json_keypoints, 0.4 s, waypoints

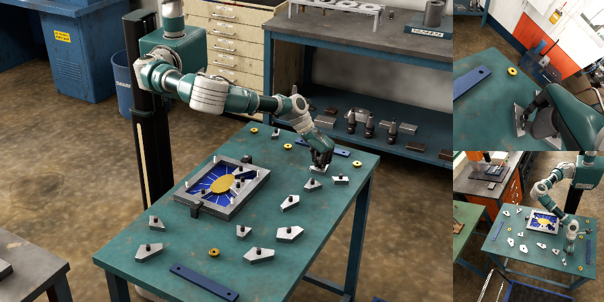R 623 -38 34, 0 0 -100, 100 3 0, 2, tips 15 33 125, 16 55 126, 7 44 67, -10 40 59, -21 39 54. Base. Camera 1051 -1426 993, -42 74 -53, 88 48 -3
{"arm": {"points": [623.2, -37.5, 154.2, 612.0, -38.3, 34.3, 633.9, -37.7, 34.2], "thumb": [14.8, 32.6, 124.8], "index": [16.0, 55.2, 126.4], "middle": [6.7, 43.7, 67.1], "ring": [-9.6, 39.7, 59.4], "little": [-21.1, 39.4, 53.8]}, "base": [0.0, 0.0, 0.000]}

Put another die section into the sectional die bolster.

{"arm": {"points": [616.1, -40.4, 206.6, 605.7, -39.6, 86.7, 625.6, -41.6, 86.6], "thumb": [15.8, 45.4, 120.9], "index": [18.1, 41.9, 121.2], "middle": [6.8, 44.7, 63.2], "ring": [-9.6, 40.7, 57.4], "little": [-21.4, 41.1, 51.5]}, "base": [-0.1, -0.1, 0.000]}
